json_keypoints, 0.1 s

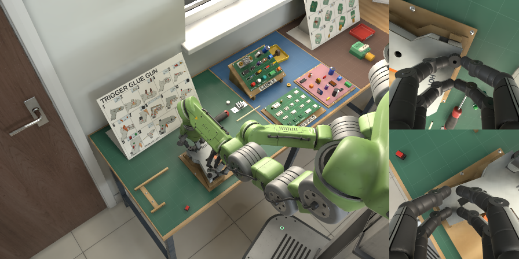R 473 69 819, 38 37 -85, 70 -71 0, 6, tips 18 -11 147, 18 10 146, -18 11 147, -18 -11 147. L 607 25 812, 1 -7 -100, 100 5 0, 14, tips 18 15 147, 18 -14 146, -18 -6 143, -18 7 143. Base. Camera 122 643 2009, 36 -46 -81, -80 -61 0
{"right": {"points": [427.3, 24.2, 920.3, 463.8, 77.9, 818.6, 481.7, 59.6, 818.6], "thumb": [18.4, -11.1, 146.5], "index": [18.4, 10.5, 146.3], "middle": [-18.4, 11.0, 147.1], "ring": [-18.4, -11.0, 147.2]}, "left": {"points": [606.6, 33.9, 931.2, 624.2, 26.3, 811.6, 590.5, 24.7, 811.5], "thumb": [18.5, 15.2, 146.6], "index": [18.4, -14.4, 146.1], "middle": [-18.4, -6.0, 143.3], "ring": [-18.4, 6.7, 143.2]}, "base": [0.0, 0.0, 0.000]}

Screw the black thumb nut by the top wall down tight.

{"right": {"points": [426.4, 23.6, 914.3, 462.5, 77.0, 812.2, 480.5, 58.7, 812.3], "thumb": [18.4, -10.8, 147.0], "index": [18.4, 10.8, 146.4], "middle": [-18.4, 15.4, 149.2], "ring": [-18.4, -15.2, 149.2]}, "left": {"points": [602.6, 35.6, 931.3, 607.9, 23.4, 811.6, 590.0, 32.4, 811.6], "thumb": [18.4, 5.8, 143.0], "index": [18.4, -2.6, 141.3], "middle": [-18.4, -2.6, 141.7], "ring": [-18.4, 3.3, 141.6]}, "base": [0.1, 0.0, 0.000]}
